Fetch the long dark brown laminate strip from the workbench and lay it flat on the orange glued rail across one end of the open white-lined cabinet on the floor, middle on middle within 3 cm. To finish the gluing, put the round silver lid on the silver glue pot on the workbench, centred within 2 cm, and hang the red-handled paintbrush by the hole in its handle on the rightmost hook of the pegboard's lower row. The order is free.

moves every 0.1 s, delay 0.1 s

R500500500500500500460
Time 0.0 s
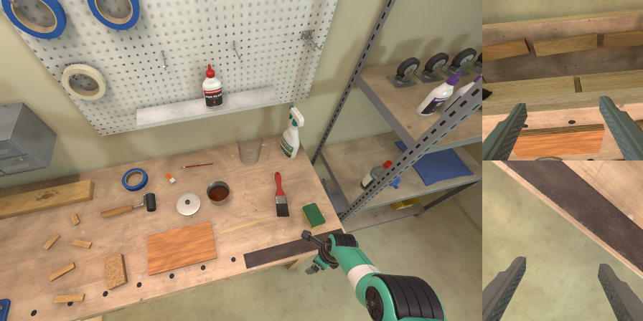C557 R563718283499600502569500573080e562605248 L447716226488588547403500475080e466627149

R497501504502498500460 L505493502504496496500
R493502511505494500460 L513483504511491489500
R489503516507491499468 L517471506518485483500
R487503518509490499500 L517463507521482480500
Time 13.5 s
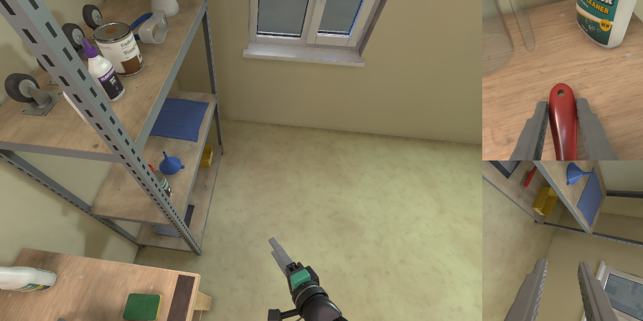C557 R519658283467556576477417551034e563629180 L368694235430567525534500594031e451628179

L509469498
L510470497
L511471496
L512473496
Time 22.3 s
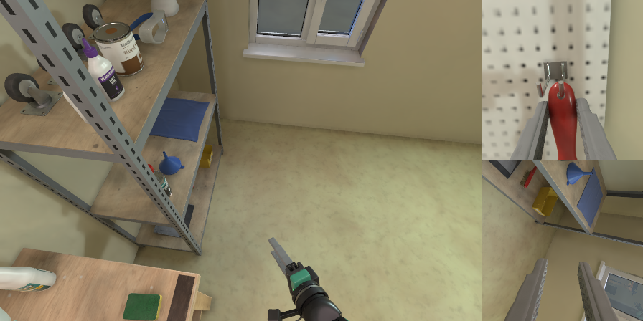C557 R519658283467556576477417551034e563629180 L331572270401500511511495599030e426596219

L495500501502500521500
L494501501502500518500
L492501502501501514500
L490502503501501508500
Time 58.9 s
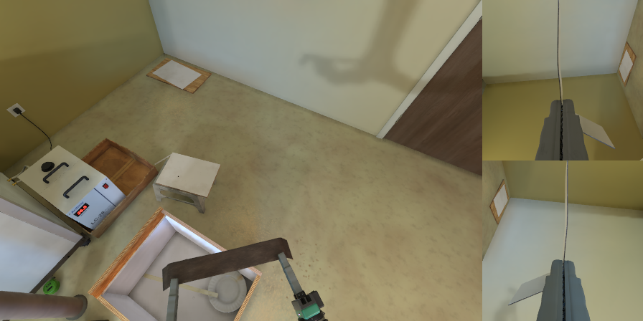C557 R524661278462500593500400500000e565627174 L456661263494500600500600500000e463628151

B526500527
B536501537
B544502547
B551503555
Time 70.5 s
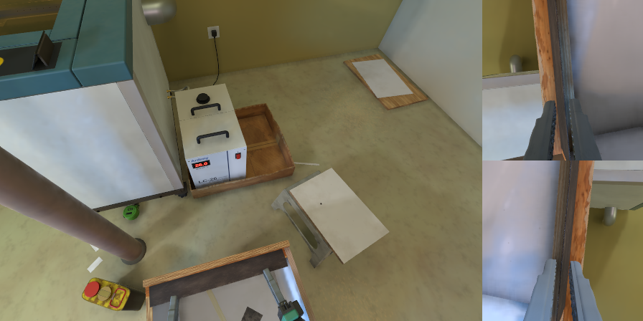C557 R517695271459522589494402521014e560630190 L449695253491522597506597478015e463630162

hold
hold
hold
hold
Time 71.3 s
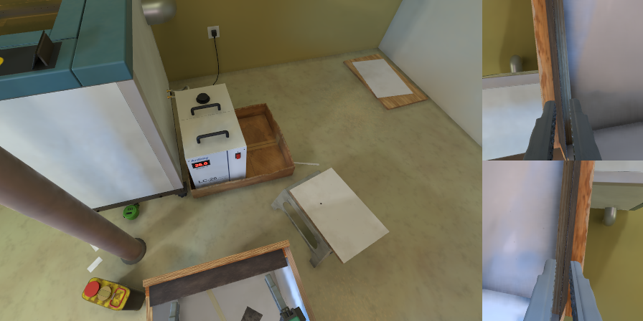C557 R517695268459522589494402521014e561630188 L450695250491522597506597478015e464629160

R502485496500500500540 L502485495500500500540
R503477494500500499534 L503477493500500500536
R503473494 L503472493
R503468495500501500500 L503468495500501500500
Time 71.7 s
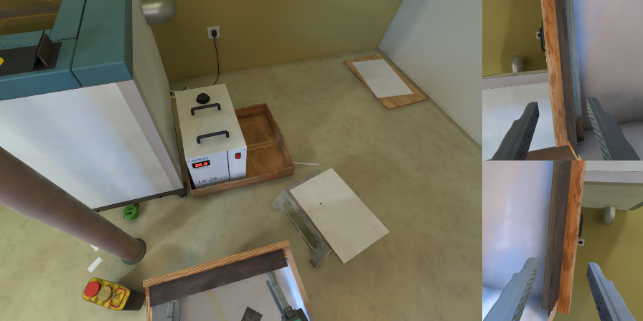C557 R518689267460523589494403522060e567628181 L451689249491522597506597478060e466628151

R502465496 L502465496
R501461497 L500462497
R500459498 L500459498
R498456498500499500500 L499457499
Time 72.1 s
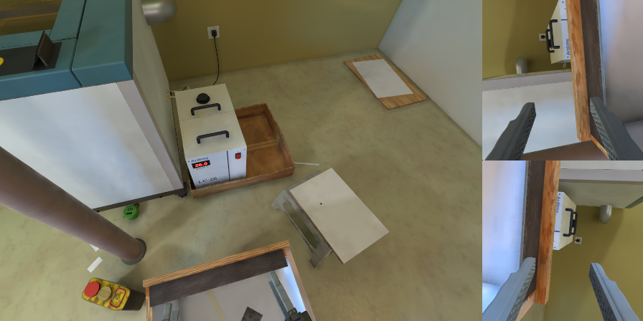C557 R519677266461523589494403522060e574626173 L451677248492523597506597478060e469625141

R497457498501498501500 L498458499501499500500
R497467498 L497469500
hold
L498493500
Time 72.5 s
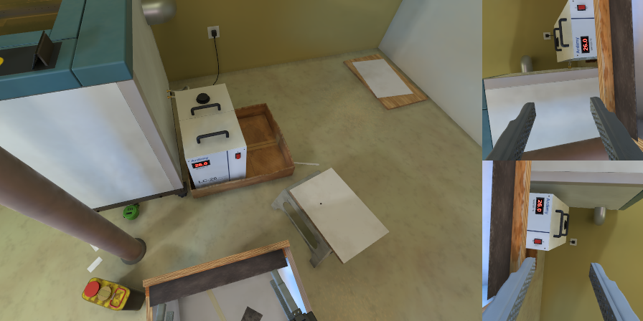C557 R519666265459522589494403522060e577623168 L451666247492522597506597478060e471622136

hold
R499499501500500500500
hold
hold
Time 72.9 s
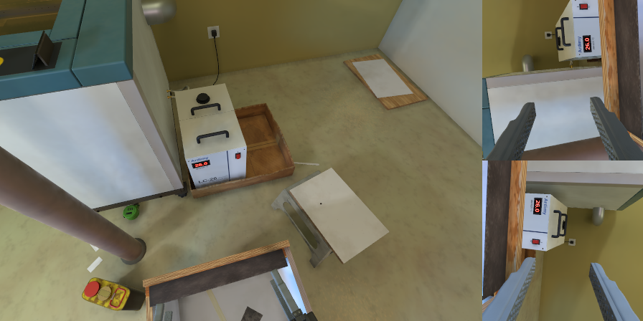C557 R518665265459522589494403522060e577623168 L451665247491522597506597478060e471622136

hold
hold
hold
hold
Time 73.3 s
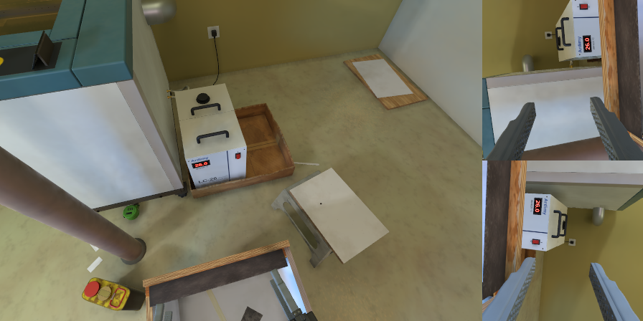C557 R518665266459522589494403522060e577623168 L451665247491522597506597479060e471622136

hold
hold
hold
hold
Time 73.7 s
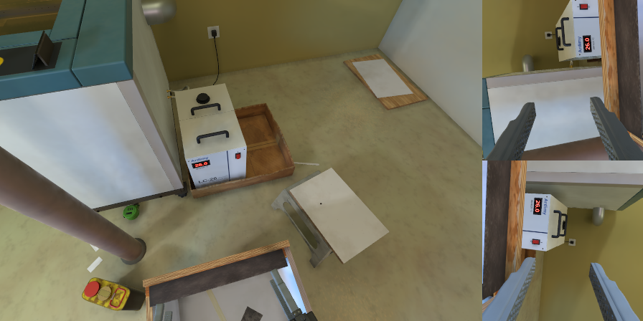C557 R518665266459522589494403522060e577623168 L451665247492522597506597479060e471622136

done
